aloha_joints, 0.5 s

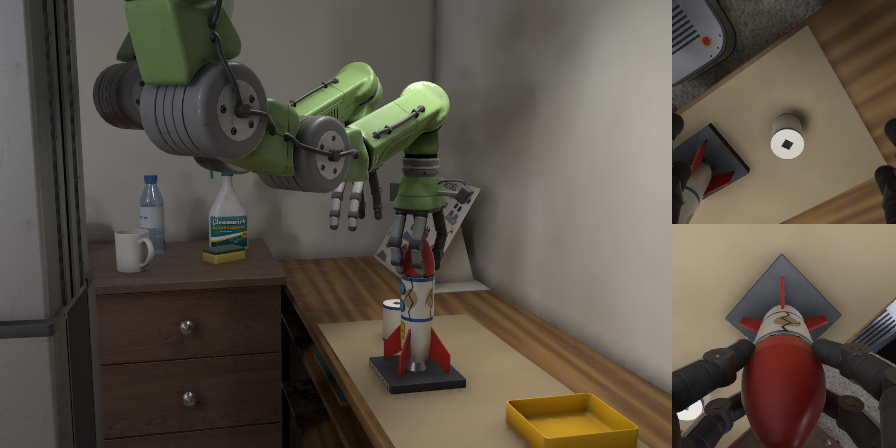R joints -44 15 44 47 129 135 -55, 450 156 987, 0 -1 -100, -66 -75 0, 35, tips 19 -25 146, 18 25 146, -18 26 146, -18 -26 146. L joints 31 -31 83 63 66 -155 -86, 390 381 1030, 0 -1 -100, 52 85 -1, 126, tips 18 74 147, 18 -74 147, -18 -74 147, -18 74 147. Torso joints 819. Base. Camera 130 -917 1248, 16 97 -17, 99 -16 0
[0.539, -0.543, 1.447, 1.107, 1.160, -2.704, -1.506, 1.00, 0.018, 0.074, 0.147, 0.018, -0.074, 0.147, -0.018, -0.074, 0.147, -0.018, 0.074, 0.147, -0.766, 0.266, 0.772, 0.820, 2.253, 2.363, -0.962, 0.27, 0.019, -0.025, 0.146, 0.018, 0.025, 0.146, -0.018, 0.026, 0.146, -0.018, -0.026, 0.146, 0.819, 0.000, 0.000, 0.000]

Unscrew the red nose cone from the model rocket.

[0.539, -0.544, 1.447, 1.108, 1.159, -2.703, -1.507, 1.00, 0.018, 0.074, 0.147, 0.018, -0.074, 0.147, -0.018, -0.074, 0.147, -0.018, 0.074, 0.147, -0.768, 0.217, 0.938, 0.649, 2.315, 2.267, -2.048, 0.16, 0.018, -0.012, 0.141, 0.018, 0.004, 0.138, -0.018, 0.004, 0.139, -0.018, -0.005, 0.138, 0.819, 0.000, 0.000, 0.000]
